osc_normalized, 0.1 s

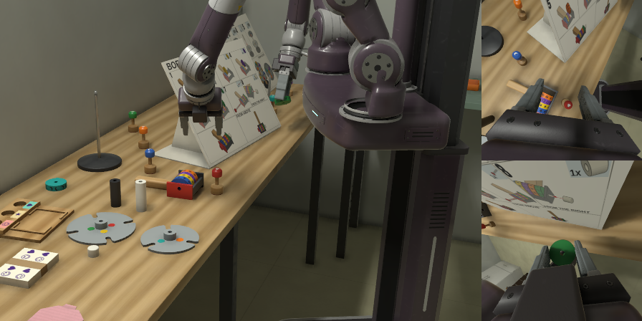R 149 -415 113, 23 40 -89, -29 -84 -46, 49. L 402 -13 153, -7 -56 -83, -100 9 2, 68. Base. Camera 461 1453 643, -10 -93 -36, -100 9 2

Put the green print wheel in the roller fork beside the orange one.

[0.074, 0.130, 0.008, 0.043, 0.000, 0.027, 0.04, -0.022, 0.000, 0.047, -0.084, 0.036, 0.048, -0.51, 0.000, 0.000, 0.000]
